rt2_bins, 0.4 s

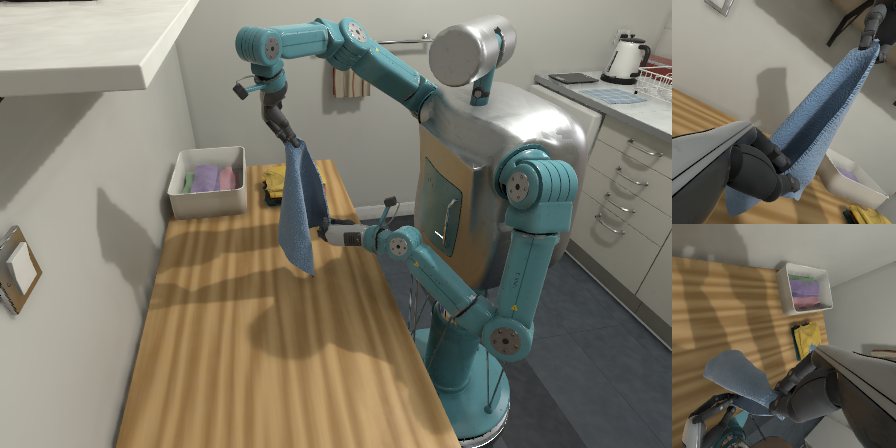R 487 -80 392, -48 33 -82, 21 -86 -47, 0, tips 15 39 125, 22 50 126, 4 46 125. L 416 -48 182, 16 -95 -26, -99 -17 1, 0, tips 15 -37 125, 21 -51 126, 4 -49 127. Base. Camera 613 806 772, -21 -80 -56, -97 25 0

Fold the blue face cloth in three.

0 128 128 128 128 128 128 255 128 128 128 128 128 128 128 128 128 128 128 128 128 128 128 255 128 128 128 128 128 128 128 128 128 128 128 128
